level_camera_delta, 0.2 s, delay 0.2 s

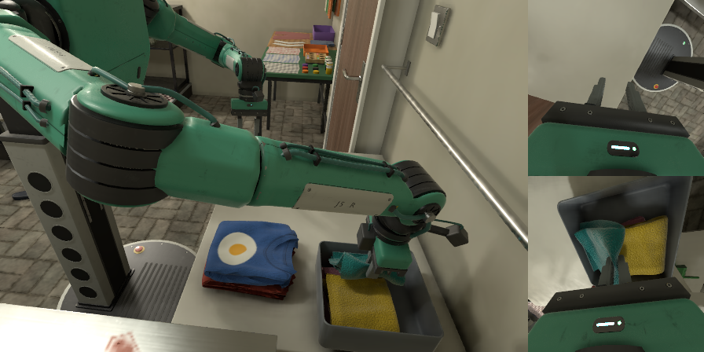R 216 464 398, 1 98 18, -10 18 -98, 9. L -40 459 925, -2 98 -20, -99 -5 -15, 40. Base. Camera 571, 1 55 84, 100 -3 0

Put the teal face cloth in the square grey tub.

R498506483478500502496 L500500500500500500500 B500500500
